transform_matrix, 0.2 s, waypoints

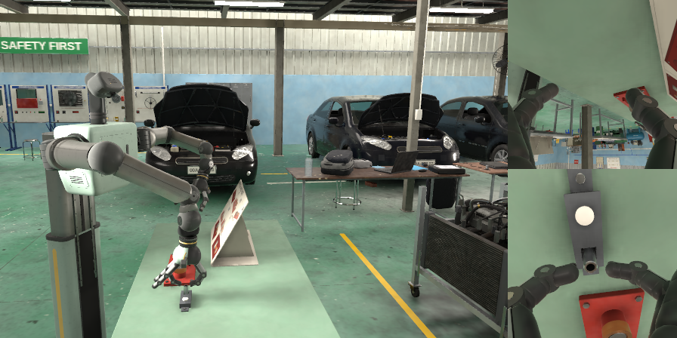R 551 -224 44, -8 -3 -100, -91 -41 8, 25, tips 0 -23 129, 23 99 133, 0 21 130, -23 99 133. L 283 367 129, -5 -55 -84, 98 -19 7, 73, tips 0 46 145, 23 -99 132, 0 -45 147, -23 -100 132. Base. Camera 1170 -1341 684, -31 93 -19, 95 32 0
right matrix: 0.416 -0.906 -0.077 0.551 -0.909 -0.414 -0.033 -0.224 -0.002 0.084 -0.996 0.044; gripper: 0.025; thumb: 0.000 -0.023 0.129; index: 0.023 0.099 0.133; middle: 0.000 0.021 0.130; ring: -0.023 0.099 0.133
left matrix: 0.202 0.978 -0.046 0.283 0.816 -0.194 -0.545 0.367 -0.542 0.073 -0.837 0.129; gripper: 0.073; thumb: 0.000 0.046 0.145; index: 0.023 -0.099 0.132; middle: 0.000 -0.045 0.147; ring: -0.023 -0.100 0.132
base: 0.000 0.000 0.000

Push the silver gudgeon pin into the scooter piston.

right matrix: 0.416 -0.906 -0.077 0.551 -0.909 -0.415 -0.033 -0.224 -0.002 0.084 -0.996 0.033; gripper: 0.021; thumb: 0.000 -0.019 0.129; index: 0.023 0.103 0.128; middle: 0.000 0.018 0.131; ring: -0.023 0.103 0.128
left matrix: 0.202 0.978 -0.045 0.283 0.815 -0.194 -0.546 0.367 -0.543 0.073 -0.837 0.129; thumb: 0.000 0.045 0.145; index: 0.023 -0.103 0.128; middle: 0.000 -0.045 0.146; ring: -0.023 -0.104 0.128
